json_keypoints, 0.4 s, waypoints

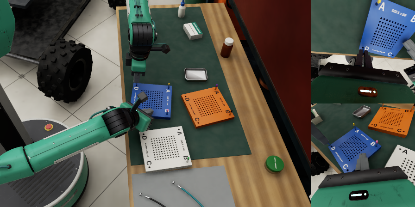R 557 308 892, -1 79 -61, 100 1 0, 0. L 435 383 919, -6 -5 -100, 63 -77 0, 5. Camera 926 -186 1756, -35 50 -80, 79 62 4
{"right": {"points": [557.6, 212.7, 965.3, 546.9, 307.8, 892.2, 566.9, 307.9, 892.1]}, "left": {"points": [442.4, 389.5, 1038.8, 442.6, 373.3, 919.3, 426.8, 392.6, 919.2]}}

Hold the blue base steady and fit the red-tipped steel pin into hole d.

{"right": {"points": [558.0, 213.1, 961.0, 547.2, 307.3, 886.9, 567.2, 307.4, 886.8]}, "left": {"points": [443.3, 390.1, 1035.0, 440.9, 376.0, 915.4, 428.2, 391.5, 915.5]}}
